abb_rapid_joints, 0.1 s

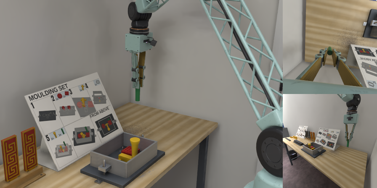R joints 64 39 80 0 60 -28, 415 -793 196, 0 -2 -100, 58 82 -1, 22. Torso joints 15. Base. Camera 515 907 702, -7 -95 -31, -100 6 2
MoveAbsJ [64.0,38.7,80.1,-0.3,60.0,-28.5], vmax, fine, tool0;
g_MoveTo 22.0;
Set_torso [15.4];
Set_base [0.0,0.0,0.0];

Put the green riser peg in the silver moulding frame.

MoveAbsJ [61.8,35.6,86.2,0.2,58.2,-26.5], vmax, fine, tool0;
g_MoveTo 11.1;
